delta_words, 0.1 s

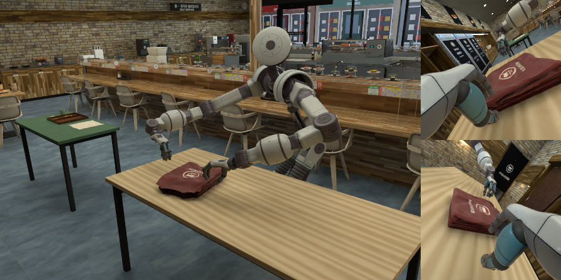R -320 801 2184, 15 95 -27, 46 -31 -84, 60, tips 22 17 153, 30 98 154, 6 98 154. L -16 808 1827, -36 91 20, 81 41 -41, 42, tips 21 -27 153, 30 -90 154, 6 -89 155. Base. Camera 909, -1 30 95, 100 4 0

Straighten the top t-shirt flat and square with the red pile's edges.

R right 0 open 1t500500500i500500500m500500500 L left 16 down 5 away 8 tipaway 1 cw 2 tipleft 3 close 2t500500500i500501501m500502500 B500500500
